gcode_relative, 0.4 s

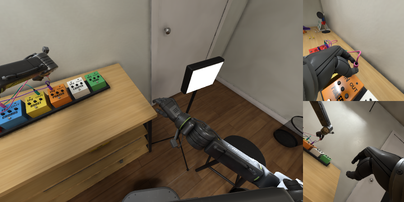R 442 -63 162, 68 46 -57, 47 32 82, 15, tips 13 20 104, 13 59 105, 5 36 62, -8 34 55, -18 33 50. L 717 494 174, 67 13 -73, 15 -99 -3, 2, tips 10 -29 103, 15 -49 106, 5 -38 53, -8 -36 47, -18 -35 43. Base. Head -6 49. Camera 131 -8 558, 65 -7 -76, -11 -99 0

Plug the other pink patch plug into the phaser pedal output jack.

T1 G91 G1 X0.0 Y0.0 Z0.0 A0.0 B0.0 C0.0 S15.3
T2 G91 G1 X2.6 Y0.6 Z-25.4 A-0.6 B-1.0 C0.5 S0.0
T2 M100 (thumb) 1.3 2.8 1.3
T2 M100 (index) -0.8 -4.6 2.9
